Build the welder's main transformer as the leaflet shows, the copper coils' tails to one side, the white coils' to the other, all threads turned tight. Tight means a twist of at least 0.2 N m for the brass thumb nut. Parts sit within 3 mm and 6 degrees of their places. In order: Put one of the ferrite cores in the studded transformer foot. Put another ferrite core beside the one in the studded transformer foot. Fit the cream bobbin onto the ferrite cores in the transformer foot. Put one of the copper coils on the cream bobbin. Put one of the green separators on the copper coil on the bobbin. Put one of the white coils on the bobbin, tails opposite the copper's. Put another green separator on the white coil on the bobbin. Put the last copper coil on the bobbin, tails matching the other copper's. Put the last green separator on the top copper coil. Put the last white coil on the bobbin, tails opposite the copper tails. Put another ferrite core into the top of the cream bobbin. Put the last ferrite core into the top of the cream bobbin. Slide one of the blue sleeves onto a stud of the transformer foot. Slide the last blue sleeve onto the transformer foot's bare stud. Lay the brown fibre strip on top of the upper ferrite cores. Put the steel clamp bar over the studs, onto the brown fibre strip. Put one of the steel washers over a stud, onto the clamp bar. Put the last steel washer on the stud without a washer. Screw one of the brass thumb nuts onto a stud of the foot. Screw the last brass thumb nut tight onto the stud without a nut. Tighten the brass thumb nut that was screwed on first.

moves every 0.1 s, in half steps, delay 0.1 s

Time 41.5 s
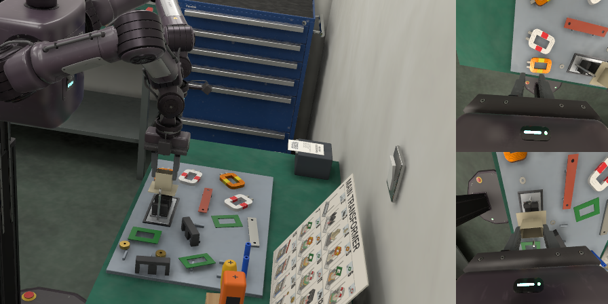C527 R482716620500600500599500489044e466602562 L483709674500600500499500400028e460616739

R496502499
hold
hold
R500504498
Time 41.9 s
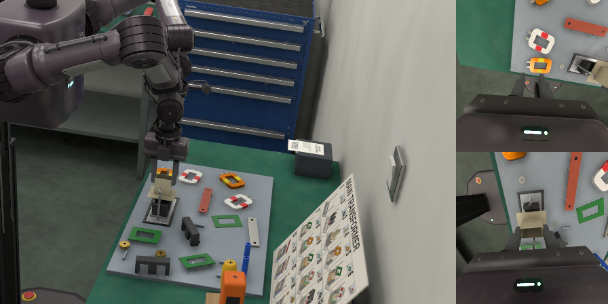C527 R482718620500600500599500489044e467603562 L483709674500600500499500400028e460616739

R500512498
R498514498 L498498498
R500510498
R500508498
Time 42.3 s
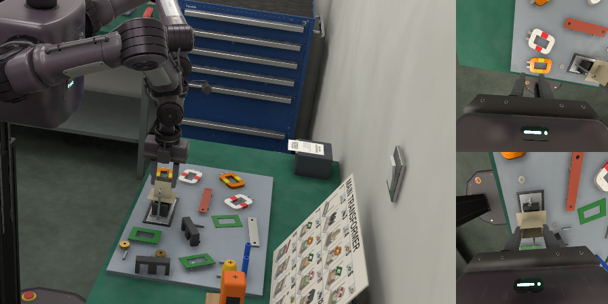C527 R482720620500600500599500489044e467605563 L483709674500600500499500400028e460616739

R498508498
hold
hold
hold
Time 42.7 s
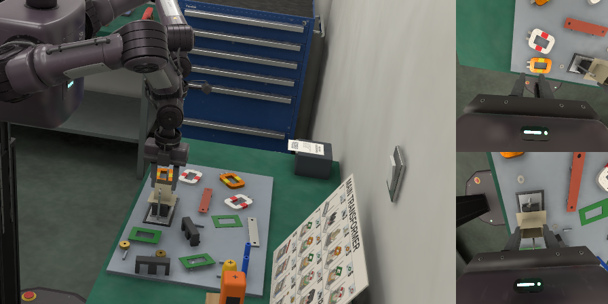C527 R482722620500600500599500489044e468606563 L483709674500600500499500400028e460616739

R498514498
R498530498
R498528498
R498518500
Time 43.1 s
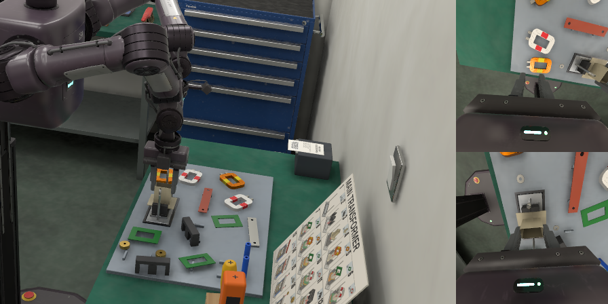C527 R482725620500600500599500489044e469608564 L483709674500600500499500400028e460616739

R498508500
hold
hold
hold
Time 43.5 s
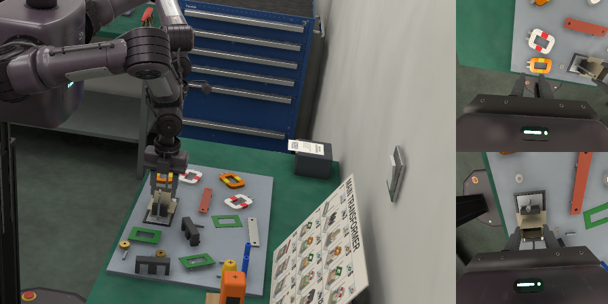C527 R482728621500600500599500489044e469610565 L483709674500600500499500400028e460616739

R498500498500500500510 L498498498500500500540
R498500498500500500507 L498498498500500500540
L498498498500500500540
L498498498500500500540
L498498498500500500540
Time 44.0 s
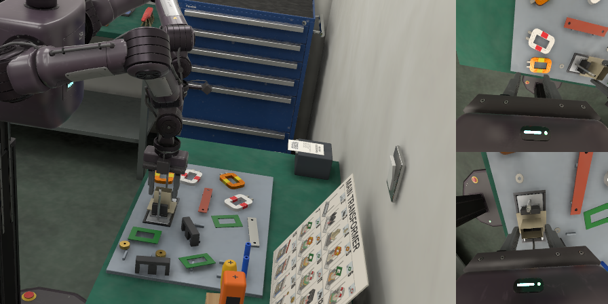C527 R482728620500600500599500489051e469610565 L483709674500600500499500400054e460616739

L498498498500500500539
hold
hold
R498494498 L498502498
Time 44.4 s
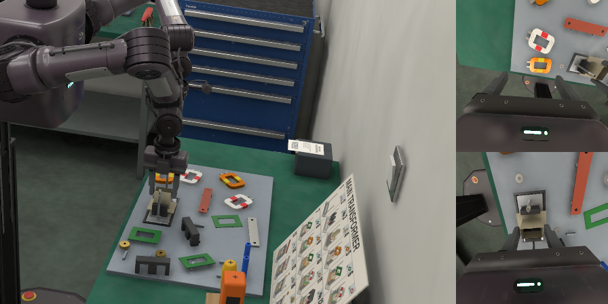C527 R482728620500600500599500489051e469610565 L483709674500600500499500400101e459616739

R498470498 L497520496
R497444494500506500500 L495544493
R496434484500524500500 L489570481
R492436475500544500500 L485586470
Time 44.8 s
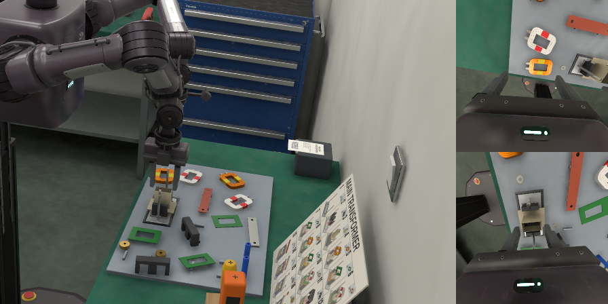C527 R482720620500600500599500485051e468606563 L482716673500600500499500400101e461618738

R491450463500564500500 L485578470
R489466455500580500500e483494450 L489556477e530524469
R489480451500588500500e485502450 L492530489
R487490453500590500500e486512449 L495508497500500498500
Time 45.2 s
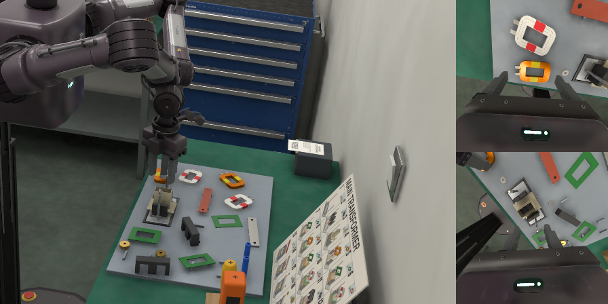C527 R481710612500600500578500437051e463602551 L480732667499600500499500400101e470625731

R485496454500590500500e487518451
R487498451498590500500e485518452
R489500451500590500500e483520452
R489500451500590500500e479516453
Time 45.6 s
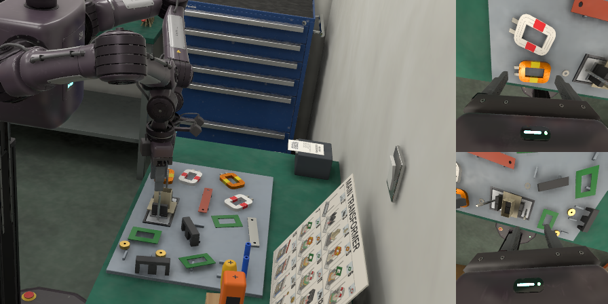C527 R478709601500600500519500402051e460605540 L480732667500600500499500400101e470625730

R487498451500590500500e477516457
R487498451500590500500e473514455
R487498451500590500500
R487498453500590500500 L498498500
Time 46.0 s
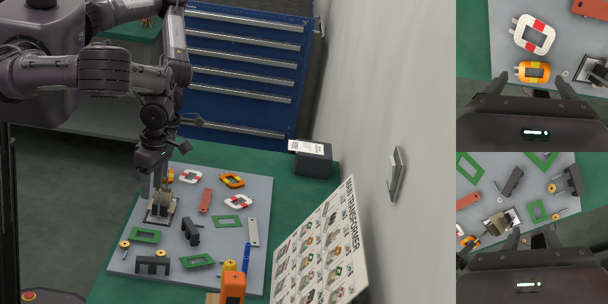C527 R476709590500600500451500413051e454608529 L480732667500600500499500400101e470625730

R489498453500590500500
R489500453500590500500
R487500453498588500500e469512466
R487498455498584500500e467508468
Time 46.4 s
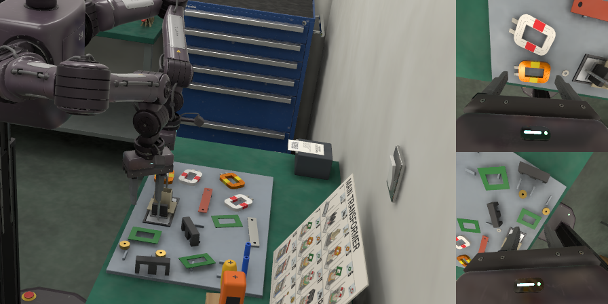C527 R474709580500600500407500464051e446613518 L480732667500600500499500400101e470625730

R491498463500568500500e470508474
R492500475500548500500
R494498489500526500500
hold
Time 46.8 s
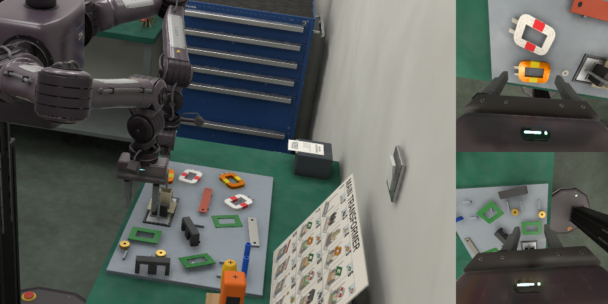C527 R472709572500600500401500511051e439615512 L480732667500600500499500400101e470625730

hold
R498500500
hold
L498506500
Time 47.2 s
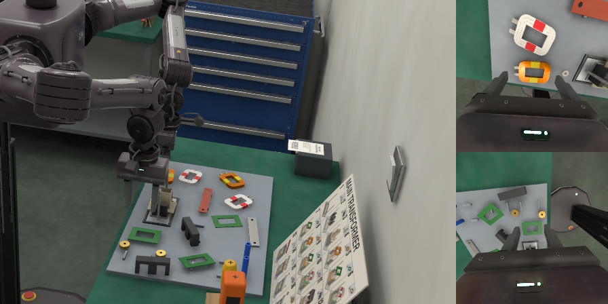C527 R472709573500600500401500511051e439615512 L480732667500600500499500400101e470625730

L498518500e502528500
L498524500e502536502
L498522502
L498520502
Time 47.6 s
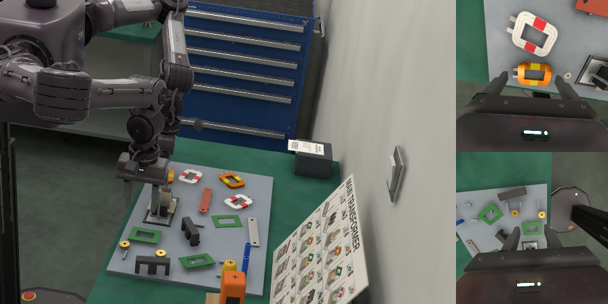C527 R472709572500600500401500511051e439614512 L480736667500600500499500400101e470630731

L498520500
L498514498
hold
hold
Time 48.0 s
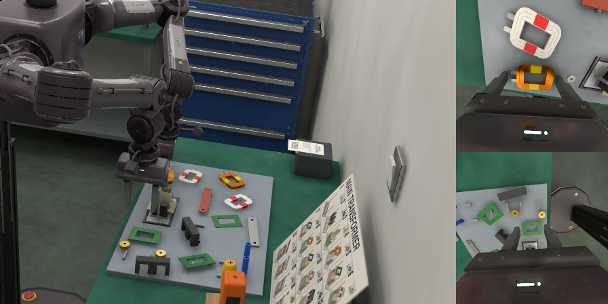C527 R472709572500600500401500511051e439614512 L480740667500600500499500400101e471632730

hold
L498500500500500500479
hold
hold
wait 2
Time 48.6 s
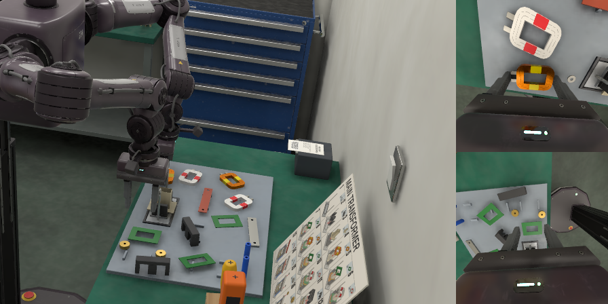C527 R472709572500600500401500511051e439614512 L480740667500600500499500400088e471632730

hold
L498484500
L500460500
L501434492500508500500
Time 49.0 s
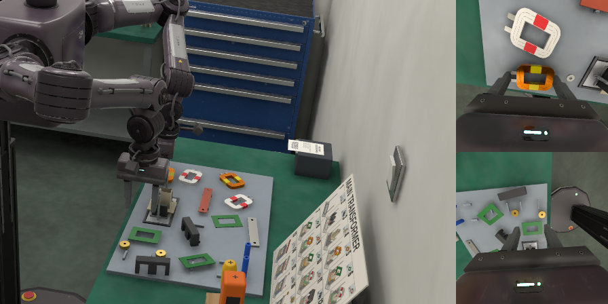C527 R472709572500600500401500511051e439614512 L480738667500600500499500400088e470632730

L499414480500520500500
L500412460500540500500e513450476
L503428441500560500500e527452450
L504444429502574500500e535460434
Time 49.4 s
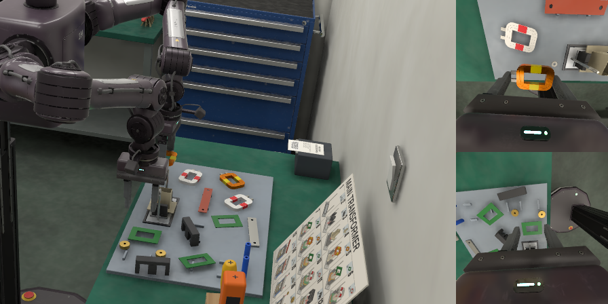C527 R472709573500600500401500511051e439614512 L480720661500600500476500403088e471623729

L505456422500580500500e534466428
L504462421500580500500e531470425
L504464421500580500500e525468426
L505466422498582500500
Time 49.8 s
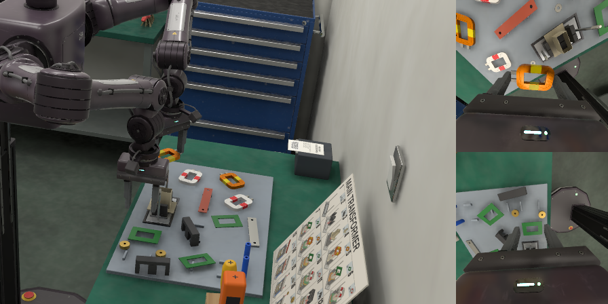C527 R472709572500600500401500511051e439615512 L482711643500600500425500434088e478615714

L505468422498582500500
L506478428500574500500
L503496439500564500500
L501522453498550498500
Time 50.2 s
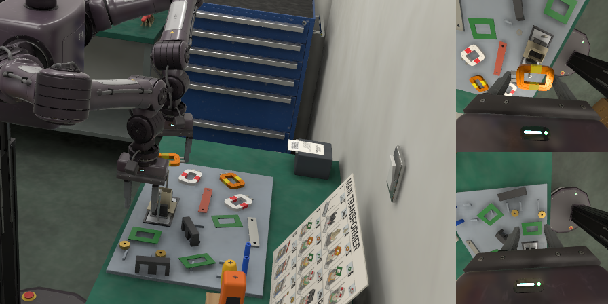C527 R472709572500600500401500511051e439615512 L483706627500600501401500488088e481609697

L500550472498534500500
L500560486500520500500
L499556496
L498538502
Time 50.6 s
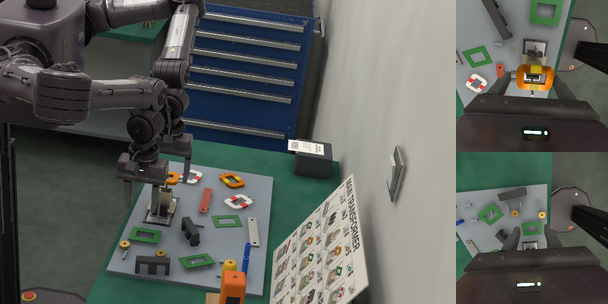C527 R472709572500600500401500511051e439615512 L484717620500600501401500511088e483613687

L498514502
L498500502
hold
hold
hold
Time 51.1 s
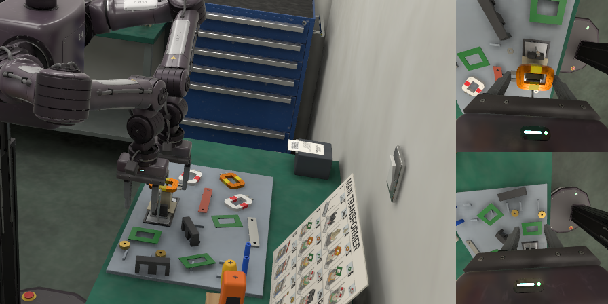C527 R472709572500600500401500511051e439615512 L484720620500600500401500511088e484616686

hold
L499498504e498492500
hold
hold
hold
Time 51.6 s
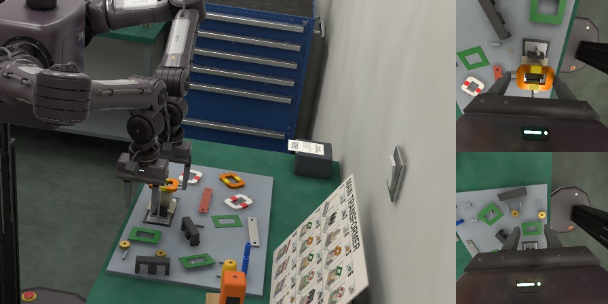C527 R472709572500600500401500511051e439615512 L484720621500600500401500511088e484615686

hold
L498504502
L498512502498500500500
L498512502
L498510502
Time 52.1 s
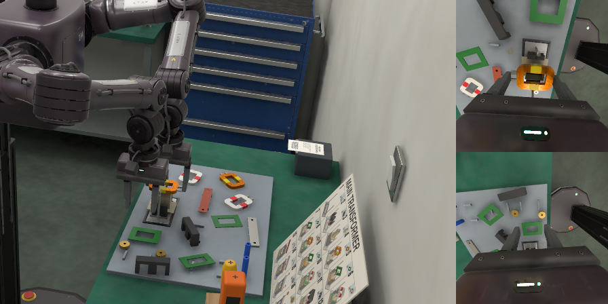C527 R472709572500600500401500511051e439615512 L484722621500600500401500511088e484616686

L498510502
L498508502
hold
hold
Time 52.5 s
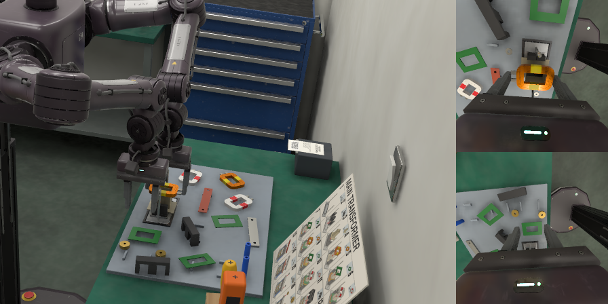C527 R472709572500600500401500511051e439615512 L484725621500600500401500511088e485618685

hold
L498516502
R498498502 L498534502
L496542503
L498540502
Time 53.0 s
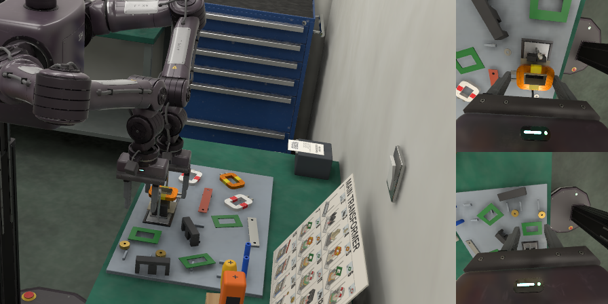C527 R472709572500600500401500511051e439615512 L484728621500600500401500511088e485620684

L498530502
L498518502
L496508503
hold
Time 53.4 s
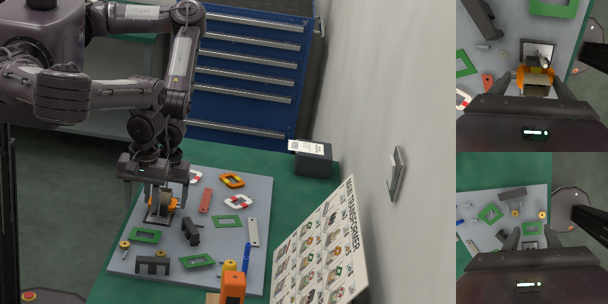C527 R472709572500600500401500511051e439615512 L484736621500600500401500511088e486625683

hold
R498498502500500500537 L498500502500500500510
L498500502500500500507
hold
hold
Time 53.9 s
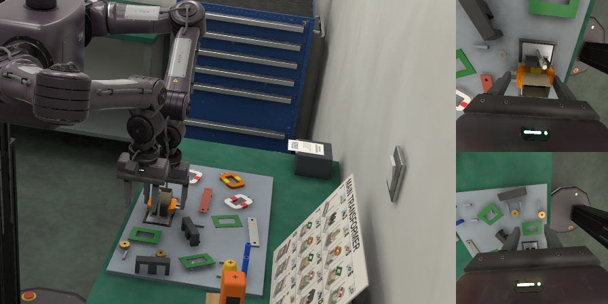C527 R472709572500600500401500511051e439615512 L484736621500600500401500511094e486625683

hold
hold
hold
hold
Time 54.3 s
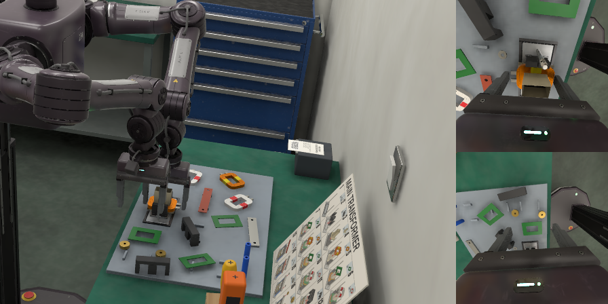C527 R472709572500600500401500511088e439615512 L484736621500600500401500511095e486625683

L498484500
L498462500
L498436502
L498412502
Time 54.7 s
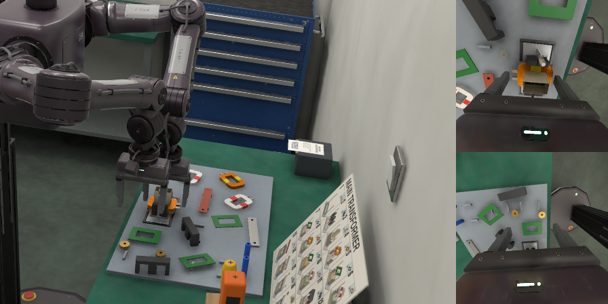C527 R472709572500600500401500511088e439615512 L484732621500600500401500511095e485623684

R499506504 L501410508500496500500
R499520506 L505430519500488500500
R500538516 L512452539500472500500
R505554532 L519474562500454500500
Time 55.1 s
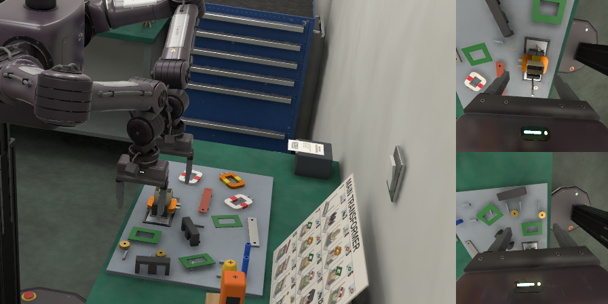C527 R472712573500600500401500511088e442617513 L485713623500600499400500504095e483612693

R507562546 L528488583500440500500e485496579
R508562555 L533494598500428502500
R506552552 L534494604500424500500
R504540538e538520539 L534494606502422500500
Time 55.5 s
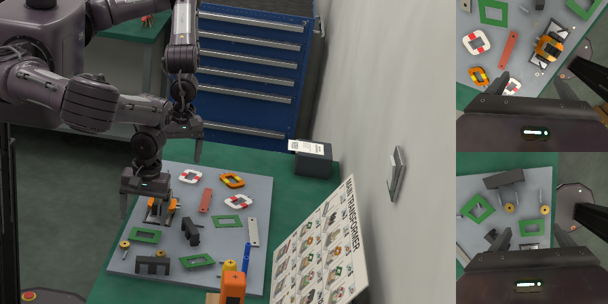C527 R474726583500600500401500511088e454623523 L491711642500600499410500456095e478613712

R501522520 L531494603502422500500
R499508506 L530494597500426500500
L527494585500436500500
L521496564502452500500
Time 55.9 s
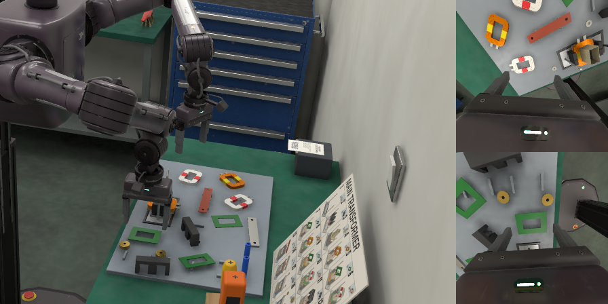C527 R474731587500600500401500511088e456625525 L498710662500600499444500417095e471615726

L512498539502470500500
L504498514
hold
hold
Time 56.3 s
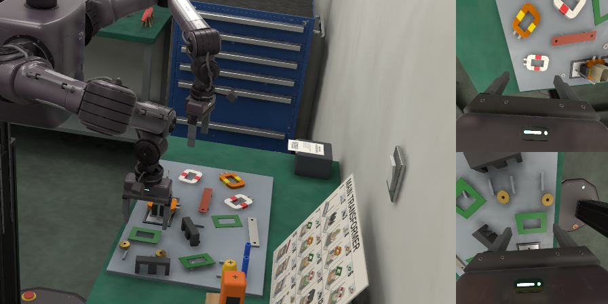C527 R474731587500600500401500511088e456625525 L502709672500600500467500406095e466617732

hold
hold
hold
R498498502 L497498496
hold
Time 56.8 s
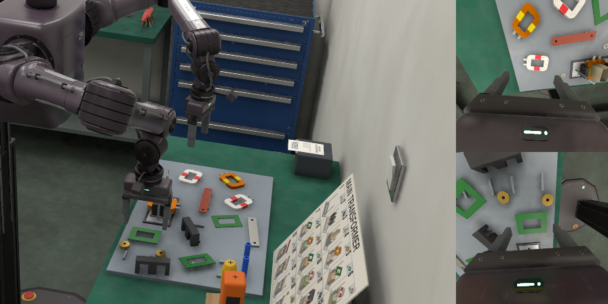C527 R474731587500600500401500511088e456625525 L502709672500600500466500406095e466617732

R498500500
hold
hold
R498512498
R500524498
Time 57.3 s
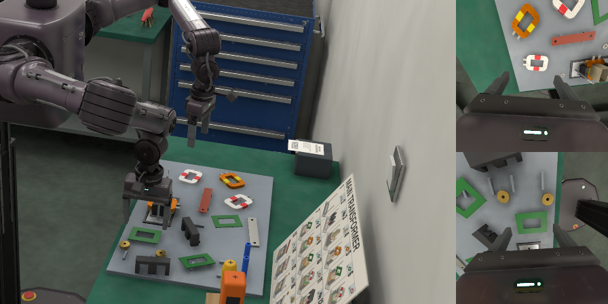C527 R474731587500600500401500511088e457625526 L502709671500600500466500406095e467617732

R500524500
R498520500
R498520498
R498520498
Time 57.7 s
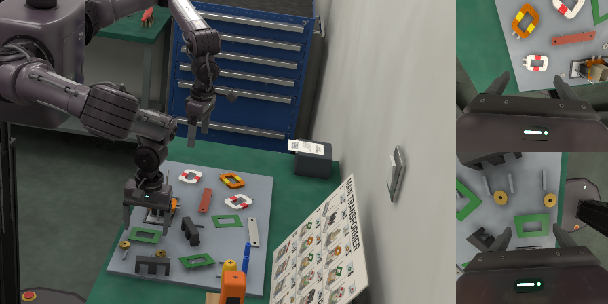C527 R475736587500600500401500511088e458628526 L502709671500600500466500406095e467617732

R498512500
hold
hold
R498498500498500500481
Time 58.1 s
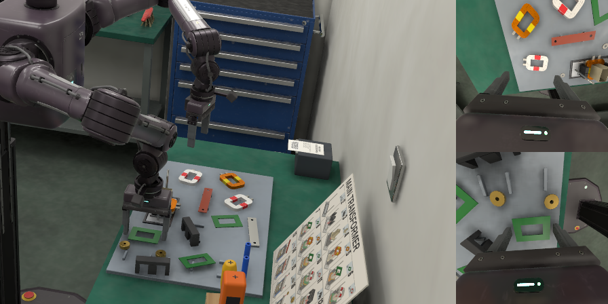C527 R475739587500600500401500511088e458630527 L502709671500600500466500406095e467617732

hold
hold
hold
hold
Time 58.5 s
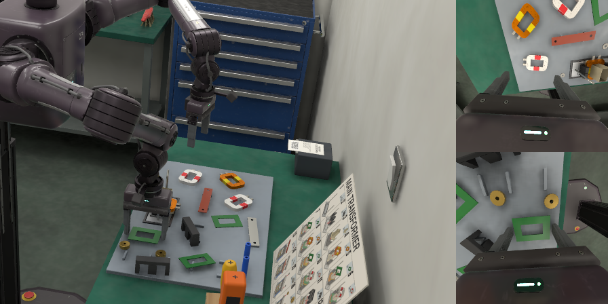C527 R475739587500600499401500511076e459630528 L502709671500600500466500406095e467617732

hold
R498494498502500500492
R498474498
R498448500
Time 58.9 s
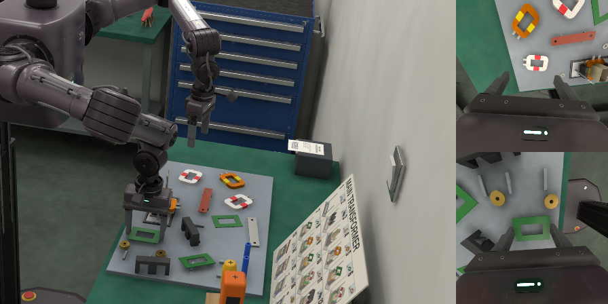C527 R475738587500600500401500511075e458629527 L502709671500600500466500406095e467617732

R499422506e492454497
R500406516e495446507 Le503494493
R506412538498500500500e510454525
R513428561e527466547
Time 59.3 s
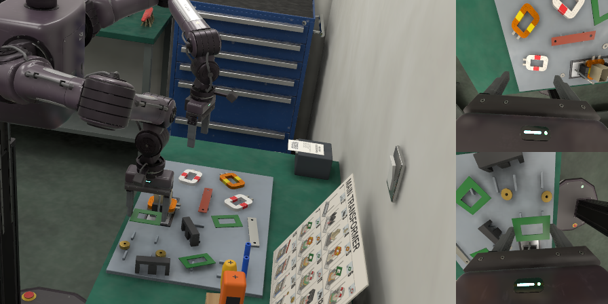C527 R475723589500600500401500511075e456620526 L501709671500600500466500406095e467616732

R518448582e538470569
R520462596e539460589
R520480594e535470590
R516496581e530494579
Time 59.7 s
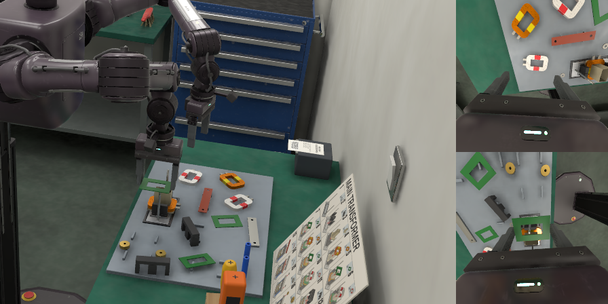C527 R479710606500600499401500511075e463612541 L502709671500600500466500406095e467616732

R511522559
R508544537
R502552516
R501548504
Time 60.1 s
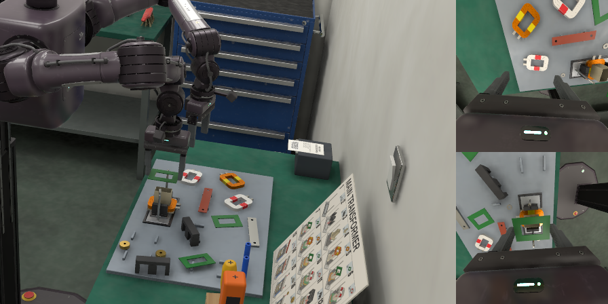C527 R482714620499600499401500511075e469614555 L502709672500600500466500406095e467616732

R498528500
hold
hold
hold
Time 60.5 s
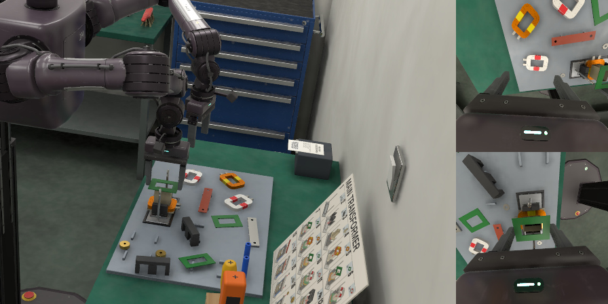C527 R482721621500600499401500511075e470618557 L502709671500600500466500406095e467616732

hold
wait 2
R499498496
hold
hold
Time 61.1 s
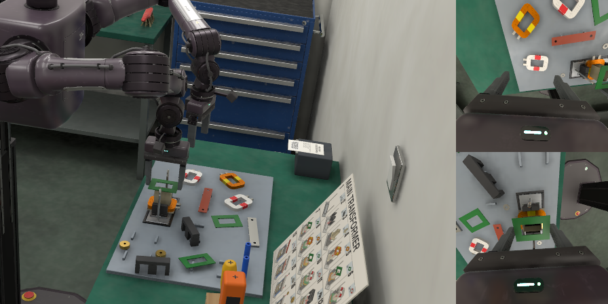C527 R483721621500600499401500511075e470618556 L502709671500600500466500406095e467616732

hold
R496506499
R496512499
R498514498
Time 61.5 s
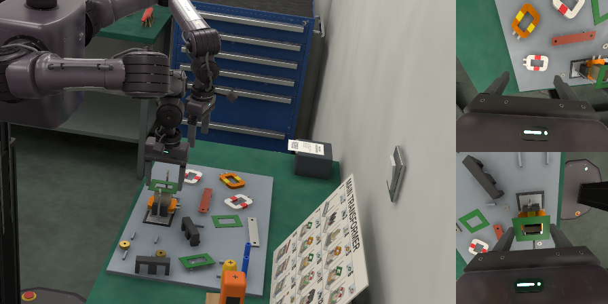C527 R482722621500600499401500511075e470618556 L502709671500600500466500406095e467616732

R498512500
R498510500
R498508498
hold
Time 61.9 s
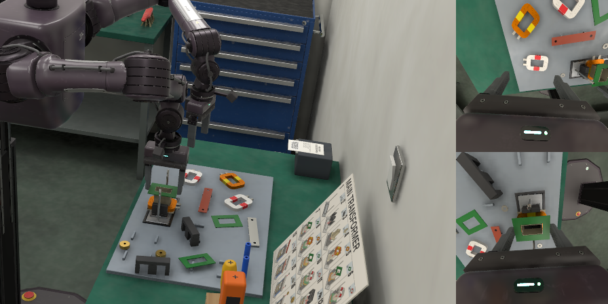C527 R482725621500600499401500511075e471620557 L502709671500600500466500406095e467616732

hold
hold
R498512498
R498528498
R498532498e504514516
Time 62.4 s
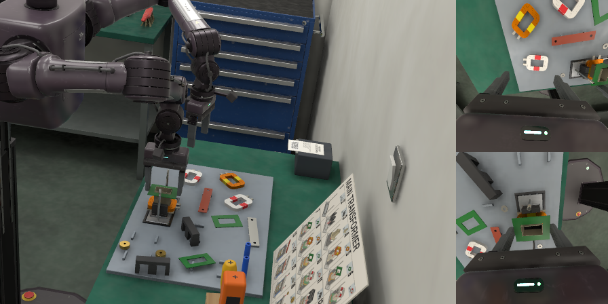C527 R482726621500600499401500511075e471621557 L502709671500600500466500406095e467616732

R498528498e504514512
R498522498
R498516498
hold
